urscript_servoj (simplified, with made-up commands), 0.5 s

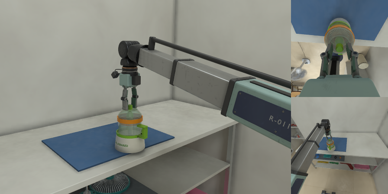R joints 6 102 185 167 0 -102 -11, 841 -76 191, 0 0 -100, 10 -99 0, 40. Torso joints 562. Base. Camera 61 571 446, 71 -67 -21, -68 -73 1
servoj([0.0961, 1.7770, 0.185, 0.167, 0.0020, -1.7772, -0.1989])
rq_move(149)
set_torso([0.562])
set_base([0.000, 0.000, 0.0000])

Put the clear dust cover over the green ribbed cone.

servoj([0.0963, 1.8263, 0.181, 0.164, 0.0020, -1.8261, -0.1990])
rq_move(49)
